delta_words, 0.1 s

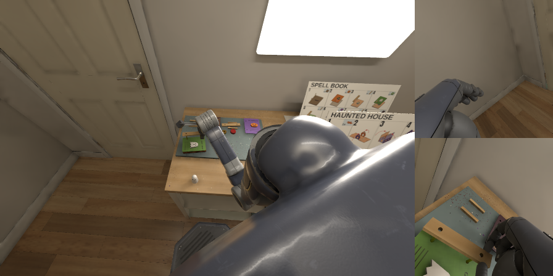R -27 561 469, -2 100 1, -6 -1 100, 8, tips 18 31 106, 18 62 108, 6 45 62, -10 42 56, -22 42 51. L -478 328 -125, -14 93 34, 91 25 -32, 96, tips 15 12 123, 21 -106 124, 4 -106 125, -13 -107 122, -28 -104 102. Base. Head -41 52. Camera 627, 0 79 62, 100 0 0

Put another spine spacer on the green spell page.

R left 1 down 3 tipaway 0 close 8t500503498i501495498m500499501r500500501l500500500 L right 0 B500500500 E500500
